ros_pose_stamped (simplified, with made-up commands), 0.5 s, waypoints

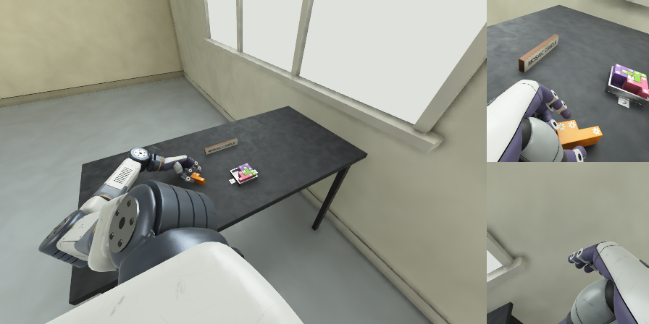R 562 -51 338, 50 74 -44, 84 -54 4, 96, tips 15 -12 123, 21 106 124, 4 106 125, -13 107 122, -28 104 102. L 195 653 29, 45 -59 -67, -79 -61 0, 26, tips 15 -18 124, 15 -75 125, 6 -43 74, -10 -40 66, -22 -39 60. Camera 92 73 606, 37 64 -67, 86 -50 0
right_pose: {position: {x: 0.5618, y: -0.0507, z: 0.3378}, orientation: {x: -0.740, y: -0.416, z: -0.472, w: 0.237}}
right_gripper: {position: 0.0960}
right_thumb: {thumb_x: 0.0149, thumb_y: -0.0120, thumb_z: 0.1231}
right_index: {index_x: 0.0211, index_y: 0.1056, index_z: 0.1242}
right_middle: {middle_x: 0.0039, middle_y: 0.1063, middle_z: 0.1253}
right_ring: {ring_x: -0.0125, ring_y: 0.1067, ring_z: 0.1216}
right_little: {little_x: -0.0281, little_y: 0.1043, little_z: 0.1022}
left_pose: {position: {x: 0.1947, y: 0.6528, z: 0.0288}, orientation: {x: 0.820, y: -0.402, z: 0.365, w: 0.181}}
left_gripper: {position: 0.0261}
left_thumb: {thumb_x: 0.0152, thumb_y: -0.0181, thumb_z: 0.1239}
left_index: {index_x: 0.0153, index_y: -0.0752, index_z: 0.1253}
left_middle: {middle_x: 0.0063, middle_y: -0.0432, middle_z: 0.0740}
left_ring: {ring_x: -0.0100, ring_y: -0.0401, ring_z: 0.0663}
left_little: {little_x: -0.0216, little_y: -0.0390, little_z: 0.0599}

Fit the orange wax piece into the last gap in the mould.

right_pose: {position: {x: 0.5617, y: -0.0510, z: 0.3377}, orientation: {x: -0.740, y: -0.416, z: -0.473, w: 0.237}}
left_pose: {position: {x: 0.1946, y: 0.6527, z: 0.0281}, orientation: {x: 0.820, y: -0.403, z: 0.365, w: 0.180}}
left_gripper: {position: 0.0202}
left_thumb: {thumb_x: 0.0151, thumb_y: -0.0222, thumb_z: 0.1240}
left_index: {index_x: 0.0153, index_y: -0.0711, index_z: 0.1253}
left_middle: {middle_x: 0.0063, middle_y: -0.0433, middle_z: 0.0742}
left_ring: {ring_x: -0.0100, ring_y: -0.0402, ring_z: 0.0666}
left_little: {little_x: -0.0214, little_y: -0.0390, little_z: 0.0601}
